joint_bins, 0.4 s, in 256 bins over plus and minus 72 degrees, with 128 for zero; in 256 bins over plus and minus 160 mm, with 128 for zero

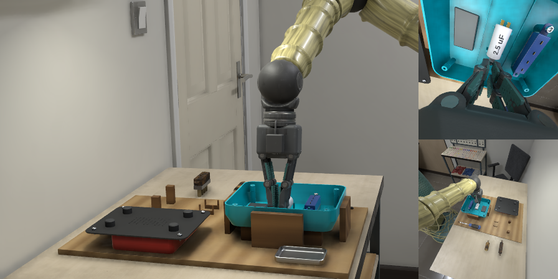R joints 125 22 63 115 -62 -57 -8, 599 90 945, 1 18 -98, -100 5 0, 8. Torso joints 528. Base. Camera 394 1362 1339, 25 -95 -20, -97 -25 -4

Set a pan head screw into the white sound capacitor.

128 128 128 128 128 129 128 0 128 128 128 128
